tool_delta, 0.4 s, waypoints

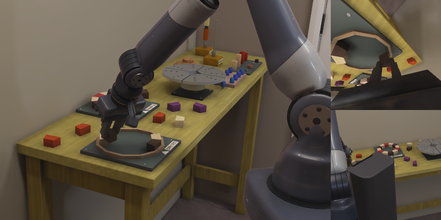R -116 484 1120, -29 87 41, -80 1 -60, 25. Base. Camera 552, 2 35 94, 100 -5 0

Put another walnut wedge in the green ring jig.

R506500512500500500495 B500500500
